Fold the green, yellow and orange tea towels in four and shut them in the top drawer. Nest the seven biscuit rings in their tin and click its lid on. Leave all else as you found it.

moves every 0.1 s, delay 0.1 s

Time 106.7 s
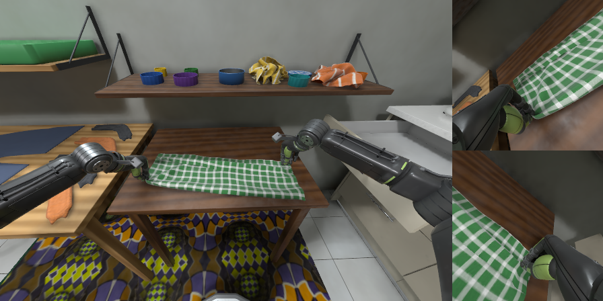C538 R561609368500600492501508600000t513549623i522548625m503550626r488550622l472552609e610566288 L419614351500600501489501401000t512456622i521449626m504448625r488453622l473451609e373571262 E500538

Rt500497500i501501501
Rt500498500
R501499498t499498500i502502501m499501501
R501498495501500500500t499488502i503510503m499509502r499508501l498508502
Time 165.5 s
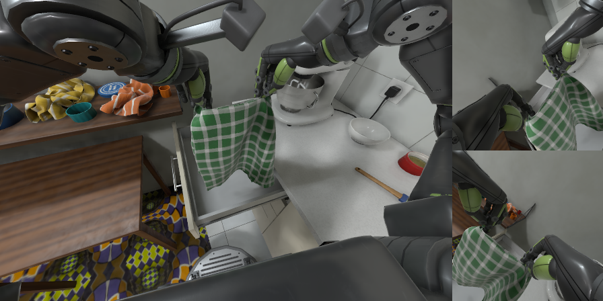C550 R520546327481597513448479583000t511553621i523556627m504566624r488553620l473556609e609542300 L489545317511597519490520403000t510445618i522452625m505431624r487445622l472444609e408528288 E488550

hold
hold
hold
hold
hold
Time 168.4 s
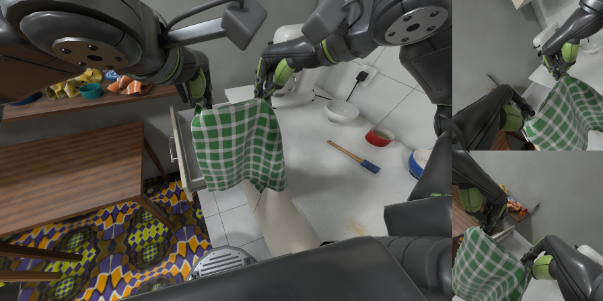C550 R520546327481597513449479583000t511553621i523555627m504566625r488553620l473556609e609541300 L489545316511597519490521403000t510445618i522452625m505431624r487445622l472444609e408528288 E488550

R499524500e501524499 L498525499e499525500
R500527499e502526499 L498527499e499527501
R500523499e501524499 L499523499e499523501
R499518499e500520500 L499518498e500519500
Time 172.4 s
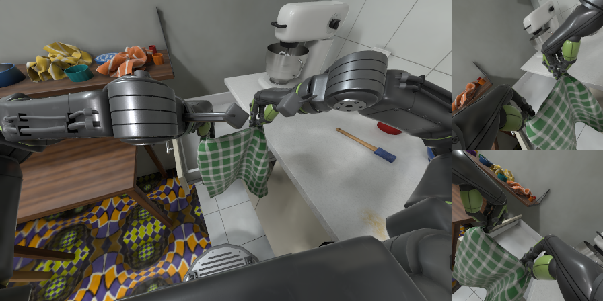C550 R520568329481597513448479583000t511553621i523555627m504566625r488553620l473556609e614552295 L489568319511597519490521403000t510445618i522452625m505431624r487445622l472444609e405543291 E488550

hold
hold
hold
hold
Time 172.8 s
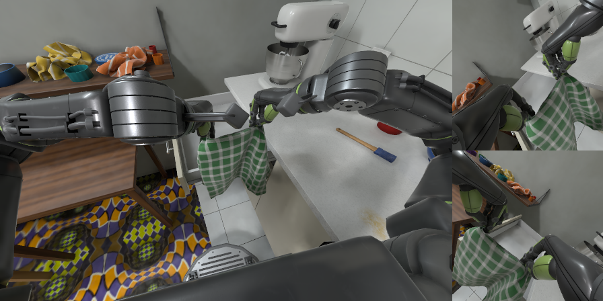C550 R520568329481597513448479583000t511553621i523555627m504566625r488553620l473556609e614552295 L489568319511597519490521403000t510445618i522452625m505431624r487445622l472444609e405543291 E488550

hold
hold
hold
hold
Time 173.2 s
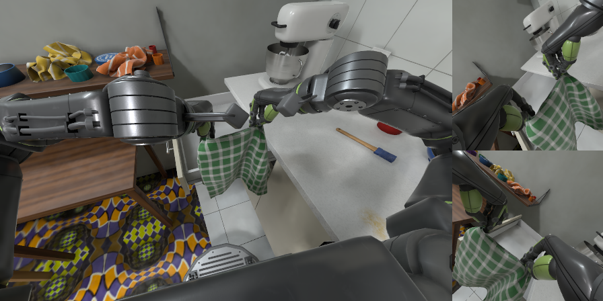C550 R520568329481597513448479583000t511553621i523555627m504566625r488553620l473556609e614552295 L489569319511597519490521403000t510445618i522452625m505431624r487445622l472444609e405543291 E488550

hold
hold
hold
hold
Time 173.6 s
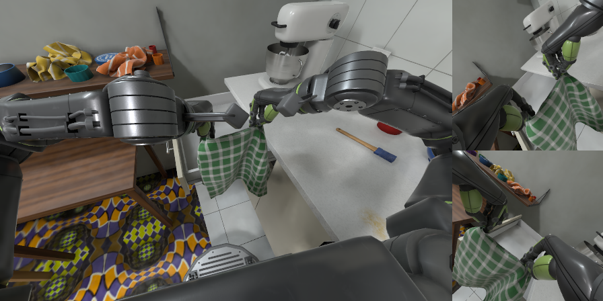C550 R520568329481597513448479583000t511553621i523555627m504566625r488553620l473556609e614552295 L489569319511597519490521403000t510445618i522452625m505431624r487445622l472444609e405543291 E488550

hold
hold
hold
hold
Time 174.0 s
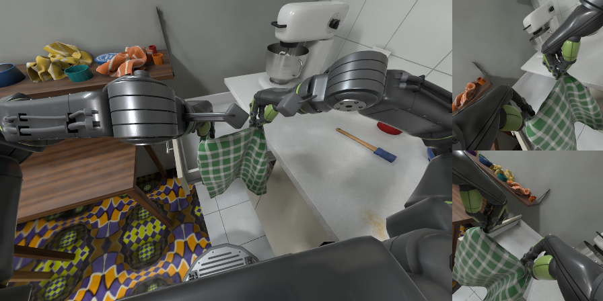C550 R520568329481597513448479583000t511553621i523555627m504566625r488553620l473556609e614552295 L489569319511597519490521403000t510445618i522452625m505431624r487445622l472444609e405543291 E488550

hold
hold
hold
hold
hold
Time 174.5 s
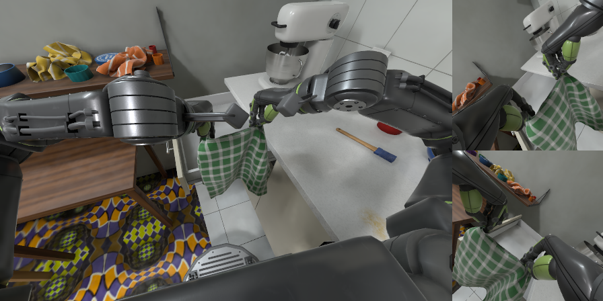C550 R520568329481597513448479583000t511553621i523555627m504566625r488553620l473556609e614552295 L489569319511597519490521403000t510445618i522452625m505431624r487445622l472444609e405543291 E488550

hold
B501500500
B507501500
B519502500
L498499501500500500500 B531503500
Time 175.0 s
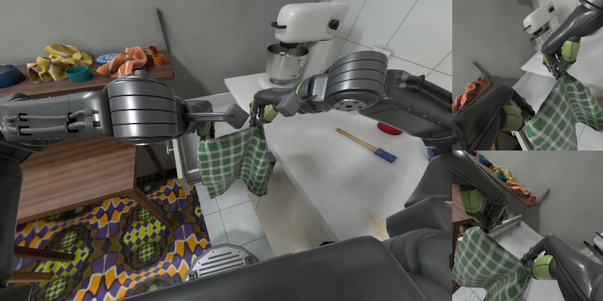C550 R520568329481597513448478583000t511553621i523555627m504566625r488553620l473556609e614552295 L489568319511597520490521403000t510445618i522452625m505431624r487445622l472444609e405543291 E488550

L497501505 B542504500
B549505500
B552506500
B552506500
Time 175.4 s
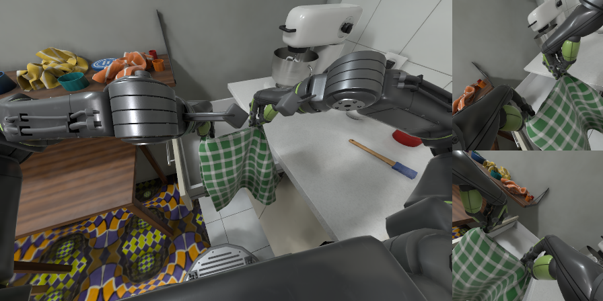C550 R520569329481597513448479583000t511553621i523555627m504566625r488553620l473556609e615552292 L489569319511597520490521403000t510445618i522452625m505431624r487445622l472444609e406543288 E488550

B549506500
B542505500
R500498497 B533504500
B522502500
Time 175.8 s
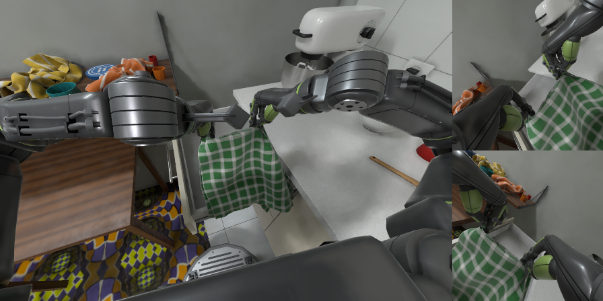C550 R520569328481597513448479583000t511553621i523555627m504566625r488553620l473556609e616552292 L489569318511597519490520403000t510445618i522452625m505431624r487445622l472444609e406543288 E488550

hold
R501497496500500500500
hold
hold
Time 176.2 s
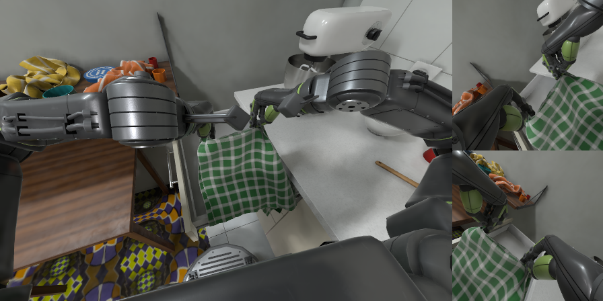C550 R520568328481597513448479583000t511553621i523555627m504566625r488553620l473556609e615552294 L489568318511597520490521403000t510445618i522452625m505431624r487445622l472444609e405542290 E488550

hold
hold
hold
hold
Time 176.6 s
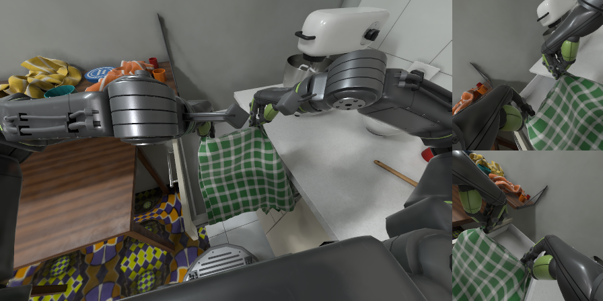C550 R520568329481597512448479583000t511553621i523555627m504566625r488553620l473556609e614552295 L489568319511597520490521403000t510445618i522452625m505431624r487445622l472444609e405543291 E488550

hold
hold
R499499499 L499499499
L499500500
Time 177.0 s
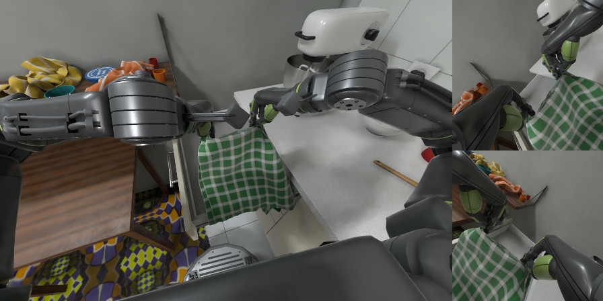C550 R520568329481597513448479583000t511553621i523555627m504566625r488553620l473556609e614552295 L489568319511597520490521403000t510445618i522452625m505431624r487445622l472444609e405543291 E488550

R498502502 L498503502
R498506505 L497506504
R497509508 L496509508
R495511511 L495512511
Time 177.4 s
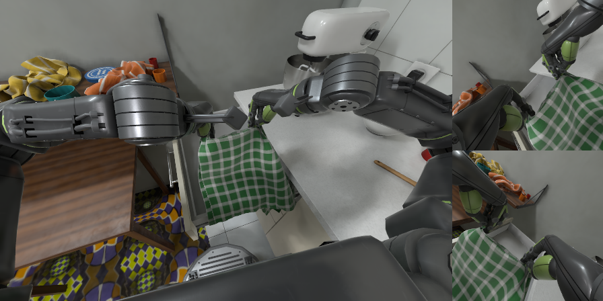C550 R520571331481597512448480583000t511553621i523555627m504566625r488553620l473556609e614553295 L488570321511597520490521403000t510445618i522452625m505431624r487445622l472444609e405544291 E488550

R495514513500500499500 L494514513499500500500
R495516513499500499500 L494515513
R495515514 L494515513
R495515514 L494516514
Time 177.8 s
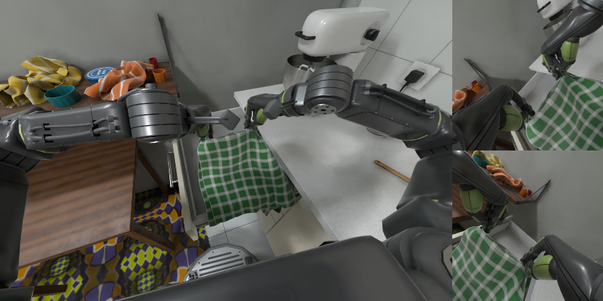C550 R518577337482598511448481583000t511553621i523555627m504566625r488553620l473556609e612556297 L487577327511598518490519402000t510445618i522452625m505431624r487445622l472444609e403549290 E488550

R495516513 L494516514500500500500
R495515513500500499500 L494516514
R495515514 L494516514499500500500
R495515514 L494516514
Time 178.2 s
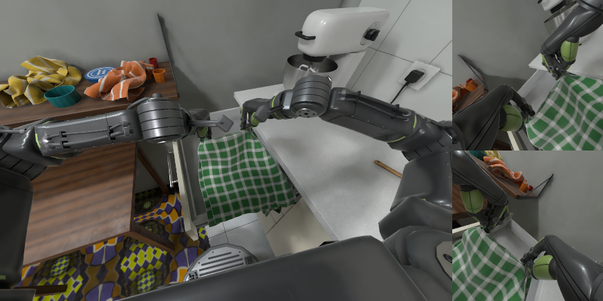C550 R516584343483598511447482583000t511553621i523555627m504566625r488553620l473556609e610559299 L485584333511598518490519402000t510445618i522452625m505431624r487445622l472444609e401554289 E488550

R495515514 L494516514
R495515514500501500500 L494515513e496507497
R495514513 L494514513
R495512511500500499500 L494513512500500500500
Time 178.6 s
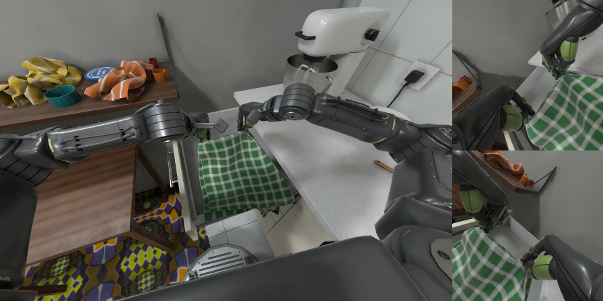C550 R514592350483598510448482584000t511553621i523555627m504566625r488553620l473556609e607563301 L483591340511598517490518402000t510445618i522452625m505431624r487445622l472444609e400558288 E488550

R497510508 L495510509
R498507506 L496507506
R499503503 L498504502500500500500
hold
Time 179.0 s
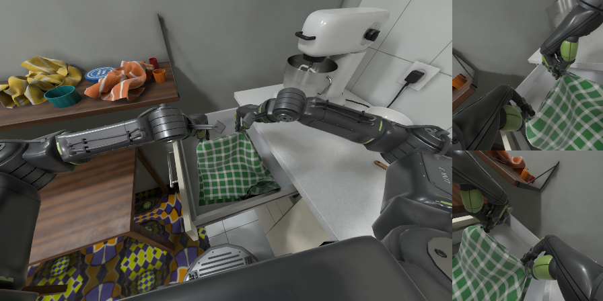C550 R512596353484598510448483583000t511553621i523555627m504566625r488553620l473556609e605565303 L481596343511598517489518402000t510445618i522452625m505431624r487445622l472444609e400561287 E488550

hold
hold
hold
hold
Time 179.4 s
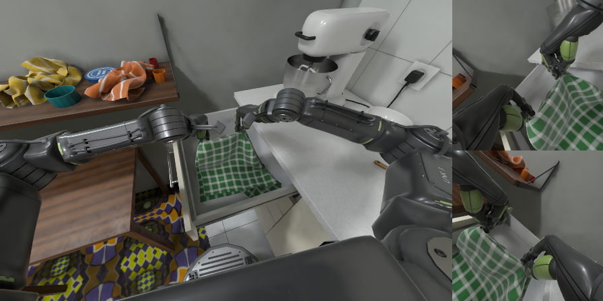C550 R512596354484598510448483583000t511553621i523555627m504566625r488553620l473556609e605565303 L481596344511598516489517402000t510445618i522452625m505431624r487445622l472444609e400561287 E488550

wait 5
R500492497 L499491496
R501483494501500501500 L500483494501500500500
R502475490 L501475491502500500500
R503469488502501501500 L502470488502500500500
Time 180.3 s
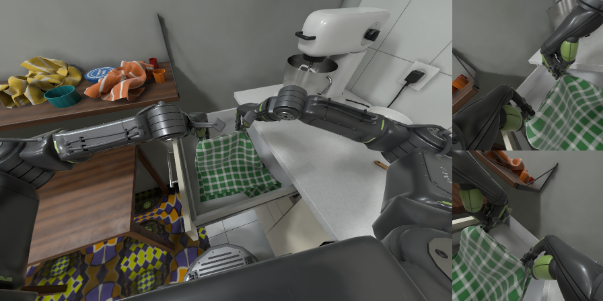C550 R513593353483598511448482583000t511553621i523555627m504566625r488553620l473556609e606564303 L482593343511598517490518402000t510445618i522452625m505431624r487445622l472444609e400559287 E488550

R503464487502501501500e506484498 L503465486502500499500e499479502
R504462486502500501500 L503462486503500499500
R504460486502500502500 L502461486503500500500
R503460487503500502500 L502461486503500500500
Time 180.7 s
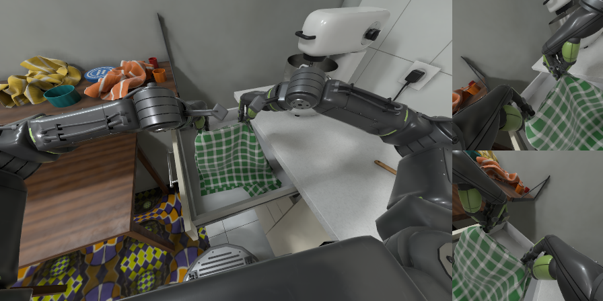C550 R514579348481597513449479583000t511553621i523555627m504566625r488553620l473556609e608558302 L483578338512597521490522403000t510445618i522452625m505431624r487445622l472444609e400551288 E488550

R503460488503500502500 L502461488503500500500
R503459489503500502500 L502461489503500500500
R502459491503501502500 L501461491504500499500
R501459492504501502500 L500460492504500499500e503476497
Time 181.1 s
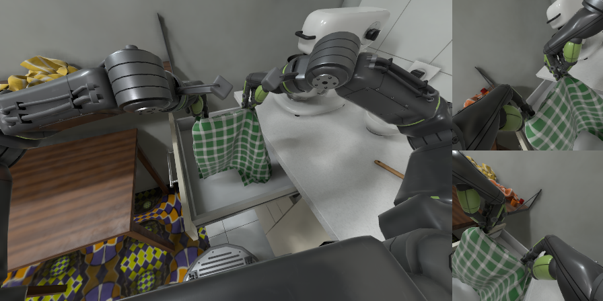C550 R516562343478596518450473582000t511553621i523555627m504566625r488553620l473556609e609552301 L484562333511596525490526404000t510445618i522452625m505431624r487445622l472444609e402542288 E488550

R501459493504500502500 L500460493505500500500e502475496
R501459495504500502500 L500459495505500499500
R501459496505500503500 L500460496505500499500
R500459496505501503500 L499460496505500499500
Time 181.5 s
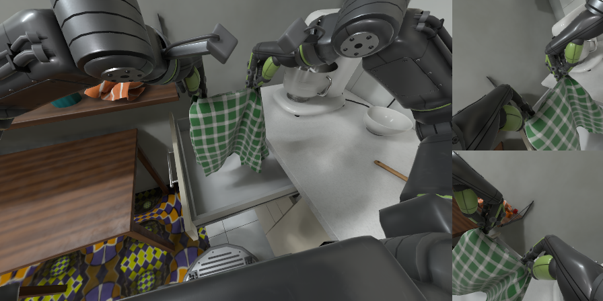C550 R516545341475594523451467581000t511553621i523555627m504566625r488553620l473556609e607546302 L485545331513594532491533406000t510445618i522452625m505431624r487445622l472444609e403533287 E488550

R500462496504501502500e495483502 L499463496505499500500
R500466496504500502500 L499467496505499500500
R500473497503500502500 L499473496504500499500
R500479497502500502500 L499480497503500499500
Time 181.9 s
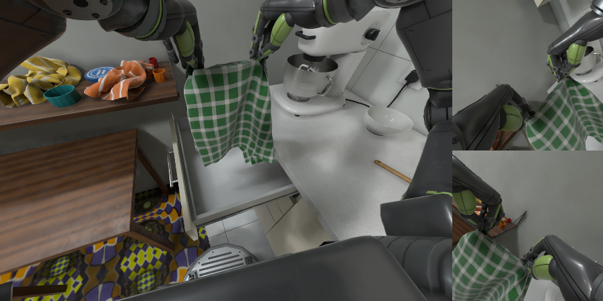C550 R517529340472591529453460579000t511553621i523555627m504566625r488553620l473556609e605539303 L485529330513591539492540409000t510445618i522452625m505431624r487445622l472444609e405524285 E488550

R500488498 L499489498
hold
R499499499 L499499499
hold
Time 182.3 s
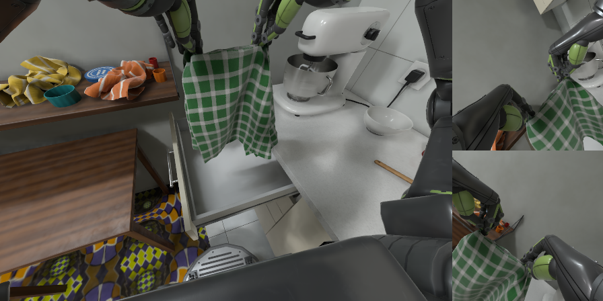C550 R517524339470590531454458578000t511553621i523555627m504566625r488553620l473556609e604537304 L485524329513590541493542410000t510445618i522452625m505431624r487445622l472444609e406522285 E488550

hold
hold
R500495498e500496500 L499495498e498494499
R500488499e500488500 L499488498e498487499
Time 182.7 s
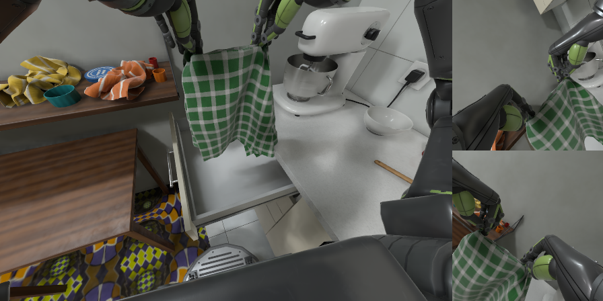C550 R517524339470590531454458578000t511553621i523555627m504566625r488553620l473556609e604537304 L485524330513590541493542410000t510445618i521452625m505431624r487445622l472444609e406522285 E488550

R499479499e500480500 L498479498e499480499
R499474498e499476501 L498475498e500478499
R499471498e498475501 L499472498e501476499
R500475499e498478501 L499474498e501478500
